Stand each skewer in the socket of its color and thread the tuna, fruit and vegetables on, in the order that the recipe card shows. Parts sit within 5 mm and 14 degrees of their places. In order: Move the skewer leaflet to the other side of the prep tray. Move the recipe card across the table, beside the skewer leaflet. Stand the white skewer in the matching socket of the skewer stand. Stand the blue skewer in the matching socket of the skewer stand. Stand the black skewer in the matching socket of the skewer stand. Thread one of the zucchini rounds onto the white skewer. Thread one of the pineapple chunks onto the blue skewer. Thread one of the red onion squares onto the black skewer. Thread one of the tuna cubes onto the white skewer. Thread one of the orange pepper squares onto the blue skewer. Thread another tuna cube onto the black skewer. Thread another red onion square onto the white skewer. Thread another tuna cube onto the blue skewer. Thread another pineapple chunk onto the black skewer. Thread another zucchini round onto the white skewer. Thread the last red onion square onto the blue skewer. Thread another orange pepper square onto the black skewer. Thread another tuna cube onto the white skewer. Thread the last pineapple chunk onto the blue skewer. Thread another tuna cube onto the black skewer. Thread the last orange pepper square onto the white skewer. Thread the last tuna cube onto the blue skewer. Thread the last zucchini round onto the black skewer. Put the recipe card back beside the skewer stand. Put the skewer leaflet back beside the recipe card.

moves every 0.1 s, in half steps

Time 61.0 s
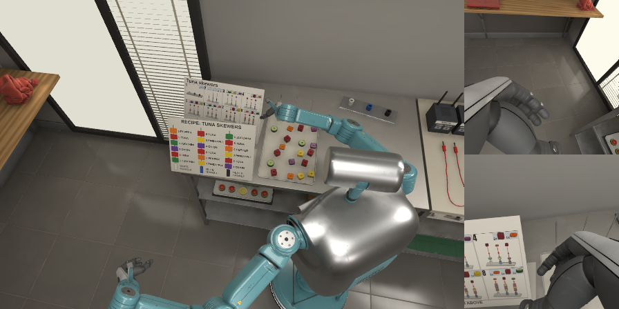C558 R526802487436573523558526577025t515518624i515573625m507543574e608784445 L410776312541567561590458486036t515479625i521428626m504428625e476767269

R574576538510530490500t500506499i501490498m500500499
R574576538510530490500t500499500i500498500m500501500
R571576536510530490500t500501500
R571576536512530490500t501512498i501491498m500500499
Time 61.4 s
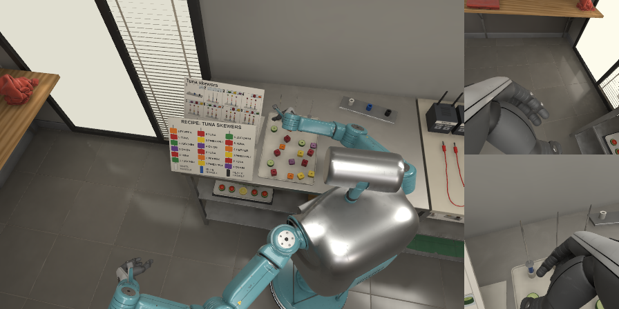C558 R542818495448575542575516564022t515520624i515570625m507544574e616793444 L410776312541567561590458486036t515479625i521428626m504428625e476767269

R573576536512530490500t500502500i500502500m500500501
R571576536510530490500t500504500i500497500m499500500
R571576536510530490500t499496501i499507501m500500501
R569574534510528490500e510520490
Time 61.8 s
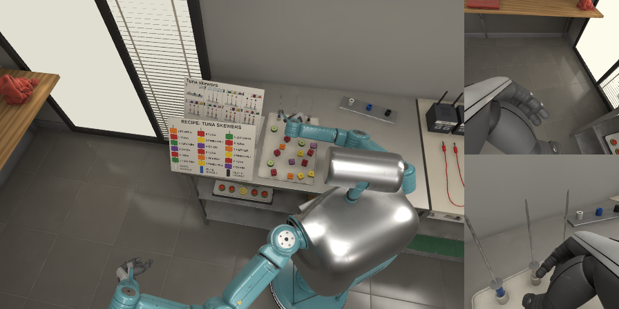C558 R558834504464574557588506547017t515524624i515569625m506543574e620800442 L410776312541567561590458486036t515479625i521428626m504428625e476767269

R565568533511526492500
R549550526509520494500
R531534515505514495500
R513514506
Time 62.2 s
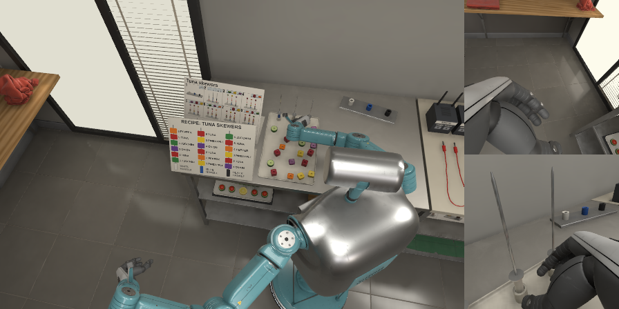C558 R568843509475572565593500535020t515523624i515572625m507543574e621803440 L410776312541567561590458486036t515479625i521428626m504428625e476767269

R502504502
R500500500
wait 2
R497508519
R495518538
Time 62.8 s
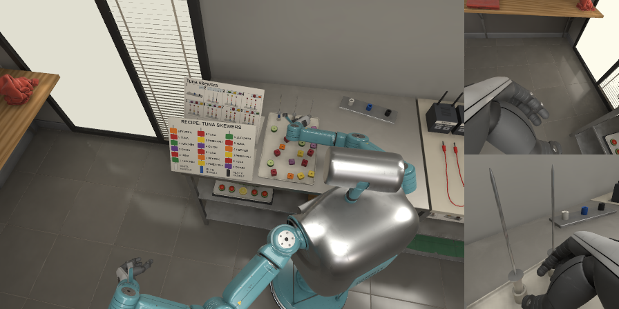C558 R568844510476572565594500535020t515523624i515572625m507543574e620803440 L410776312541567561590458486036t515479625i521428626m504428625e476767269

R495522538
R495520529t500503500i500498500
R496512521t500505500i500496500
R495506515t500505500
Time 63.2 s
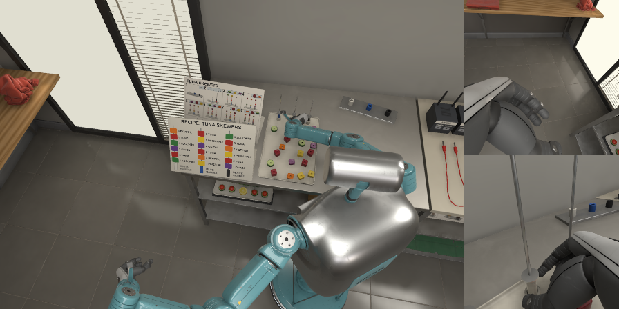C558 R566848517476572565594500535017t515525624i515570625m507543574e614801439 L410776312541567561590458486036t515479625i521428626m504428625e476767269

R495502509t500505500i500496500
Rt500504500i500496500
Rt500504500i500496500
Rt500504500i500496500
